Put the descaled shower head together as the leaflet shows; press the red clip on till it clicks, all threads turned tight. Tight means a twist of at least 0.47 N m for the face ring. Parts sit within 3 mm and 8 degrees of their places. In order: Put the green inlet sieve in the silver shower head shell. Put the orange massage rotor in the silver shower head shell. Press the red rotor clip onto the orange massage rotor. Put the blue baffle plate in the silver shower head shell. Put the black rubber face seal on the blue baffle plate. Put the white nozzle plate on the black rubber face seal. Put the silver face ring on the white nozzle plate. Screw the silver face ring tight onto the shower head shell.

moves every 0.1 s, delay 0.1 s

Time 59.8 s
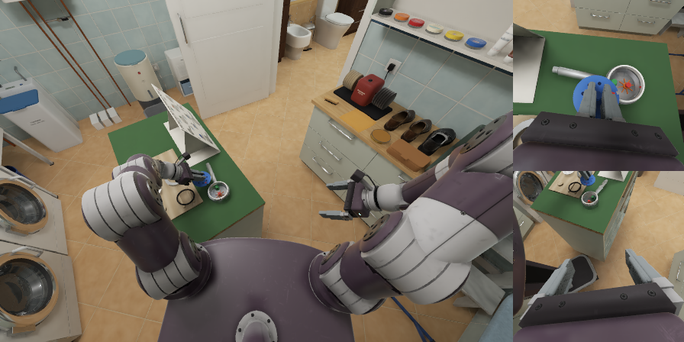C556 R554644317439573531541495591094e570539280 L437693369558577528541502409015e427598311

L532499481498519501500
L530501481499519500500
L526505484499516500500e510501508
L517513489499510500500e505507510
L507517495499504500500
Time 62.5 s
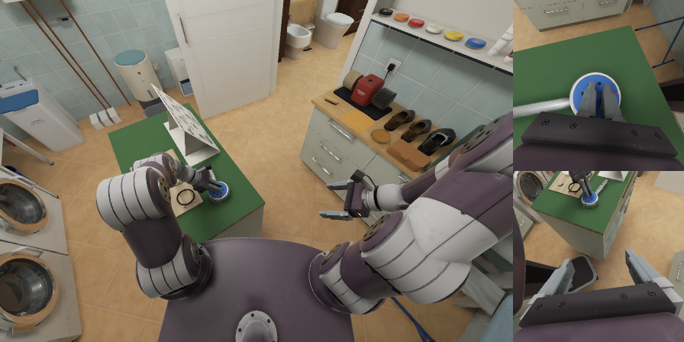C556 R554644317439573531541495591094e570539280 L454702360562578506510500400015e433603316

L499503499501500493500
L498504499501500491500
L498504499501500491500
L499503499
L500502499
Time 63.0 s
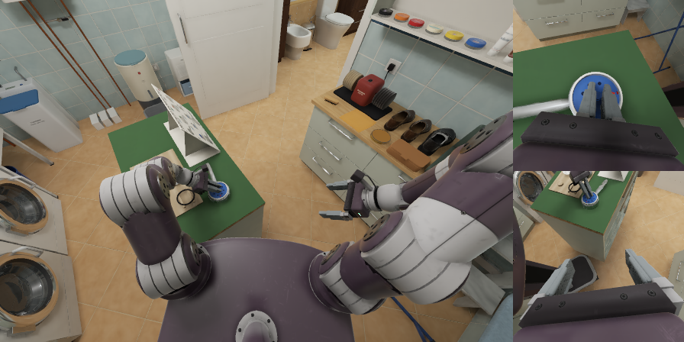C556 R554644317439573531541495591094e570539280 L453704360571570506509499400015e429610317

hold
hold
hold
hold
L500499499499500500511
hold
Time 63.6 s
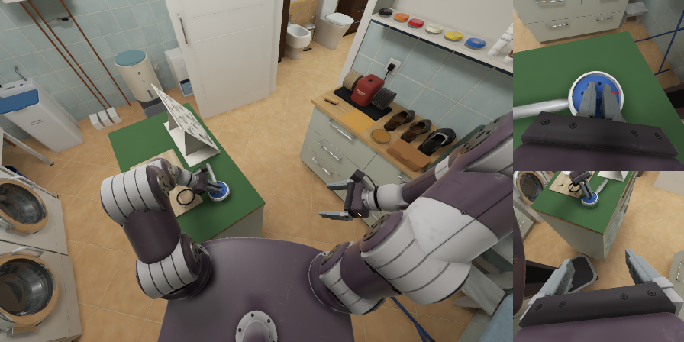C556 R554644317439573531541495591094e570539280 L453705360571570507510500400015e429610317

hold
hold
L500497499
L500487499
L501477500501499499500
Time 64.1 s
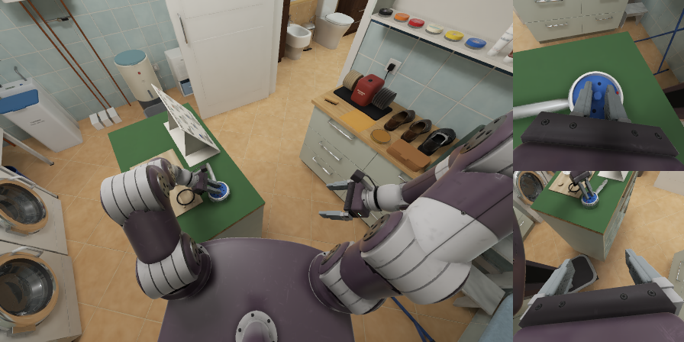C556 R554644317439573531541495591094e570539280 L453703360571570506510499400026e429608317

L505471508501494497500
L510471516501489494500
L512477522501486491500
L512485524501484490500
L510489525502483490500
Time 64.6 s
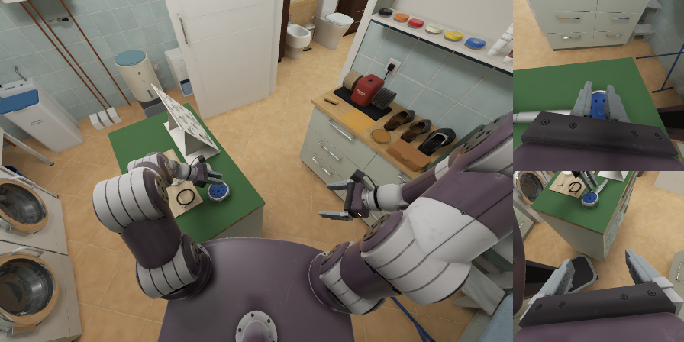C556 R554644317439573531541495591094e570539280 L457690369576562522529499404026e430602316

L507491525502483491500
L504492524501482492500
L502492524501482492500
L499493522500482493500
L497494521500481494500
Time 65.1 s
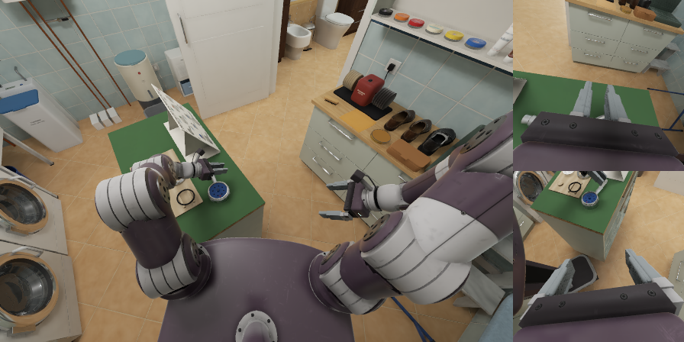C556 R554644317439573531541495591094e570539280 L460686382573550546557493418026e432603315

L494495520500481494500
L491497519499481494500
L489498517498481495500e503499499
Re500501500 L488499515498481496500e504497500
L486501512498481497500e503496501
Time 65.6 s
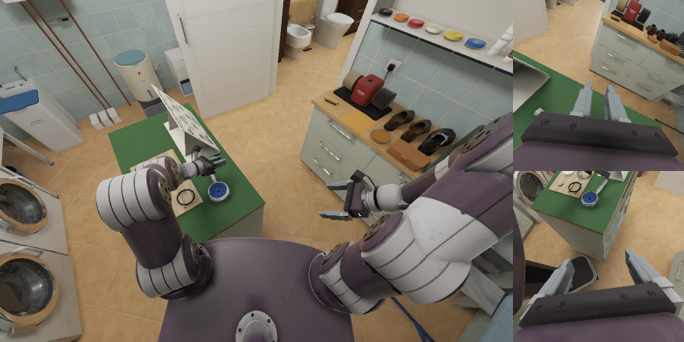C556 R554645317439573531541495591094e570539280 L455685392558545568580484442026e435603315

L484502510497481497500e503497500
Re498501499 L482502508497481497500e504495501
L481504505496481498500e503496502
L479505503496481499500e504496500
L479506501496481499500e505497498
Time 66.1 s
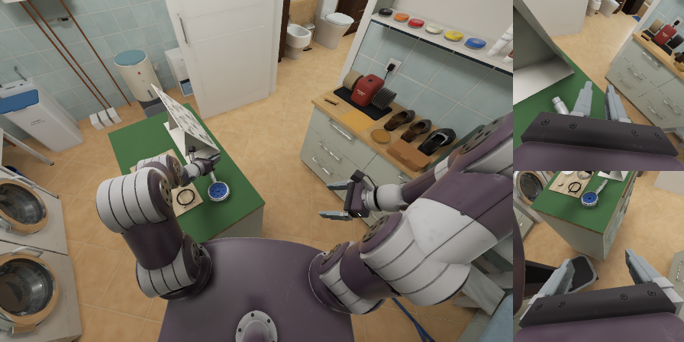C556 R554645317439573531541495591094e570539280 L446687397535547581594477473026e436601315

Re499502499 L479507498495481499500e505495501
L478507495494481499500e504495500
L478508491494481500500e505495498
Re501499501 L478508489494481500500e504493501
Re499500501 L478509486493482500500e504494501
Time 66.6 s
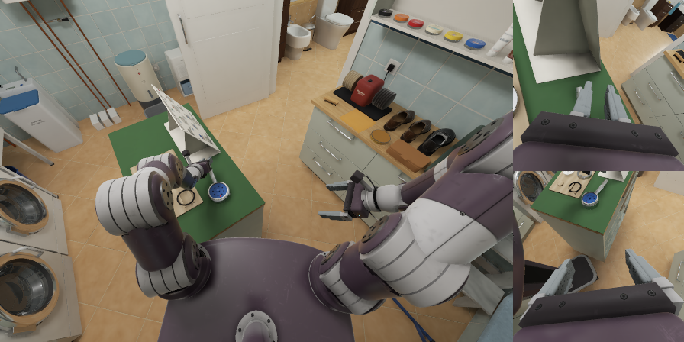C556 R554645317439573531541495591094e570540280 L434692394508555583596474508026e438599315

Re498501499 L477509484493482501500e504494501
Re498500499 L478508481493482502500e504493502
L478508478493482502500
L479507475493482501500
L480507473492482501503
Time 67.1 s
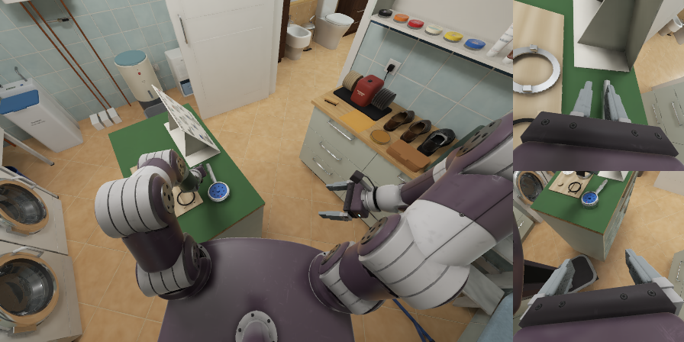C556 R554645317439573531541495591094e570540280 L423696384482565574588478541026e440595315

Re499500500 L480507470492482502500e504491506
L481506469492482503505
L482505467491482503500
L484503464491482503507
L485502462491482503500
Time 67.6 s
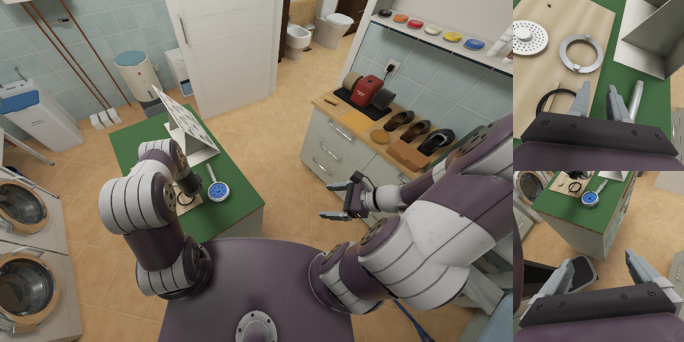C556 R554645317439573531541495591094e570540280 L413700368459574554571489569039e440589323

L486501463492483503504
L488501467493486503500
L491500475494489502500
L495500486
L498500495499498501500
